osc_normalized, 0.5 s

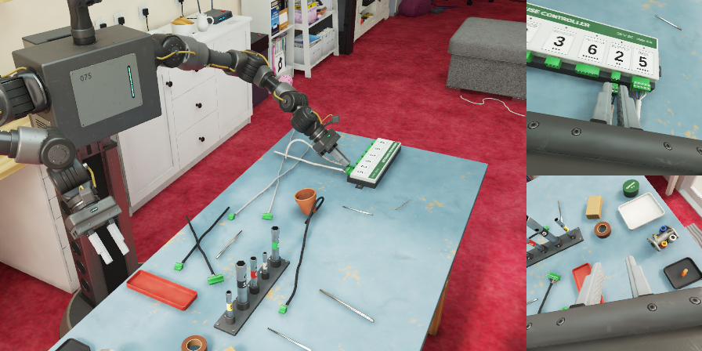R 564 -301 200, 71 0 -71, 0 -100 0, 33. L 559 615 37, 76 19 -62, 25 -97 0, 10. Base. Camera 1446 -749 966, -59 62 -52, 74 68 -2

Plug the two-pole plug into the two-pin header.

[0.000, 0.000, 0.000, 0.000, 0.000, 0.000, 0.40, 0.028, 0.016, 0.000, 0.000, 0.000, -0.013, 1.00, 0.000, 0.000, 0.000]
